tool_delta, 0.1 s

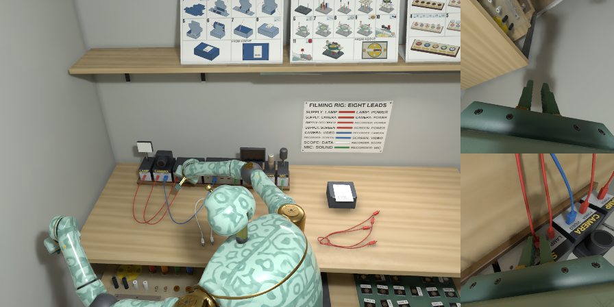R -287 1201 1535, -34 74 59, -87 -48 11, 11. L -667 1074 988, -41 84 35, -72 -6 -69, 18. Base. Camera 1262, -3 57 82, 100 4 0

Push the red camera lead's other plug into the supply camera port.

R491499506499499500489 L499499501500500500500 B500500500
